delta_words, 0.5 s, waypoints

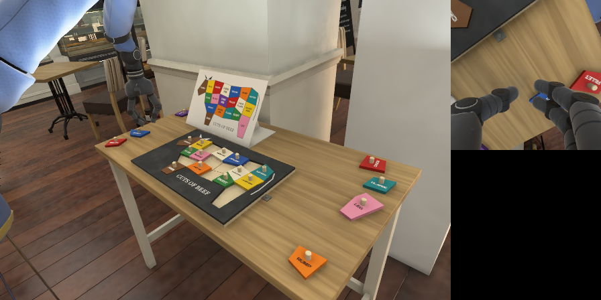R -376 438 1090, 0 100 -1, -99 0 -14, 23, tips 0 -23 177, 15 22 178, -15 22 178. Base. Camera 529, -5 49 87, 100 10 0

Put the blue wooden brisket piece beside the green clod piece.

R left 70 down 26 away 61 tipaway 1 open 1t500500500i500500500m500499500 B500500500
